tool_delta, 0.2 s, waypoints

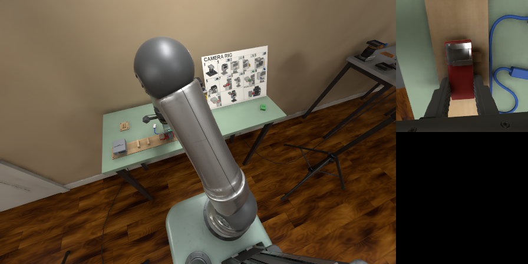R -148 638 454, 0 100 0, -34 0 94, 29. Base. Camera 665, 0 81 59, 100 0 0

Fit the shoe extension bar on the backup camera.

R500500495500500500471 B500500500
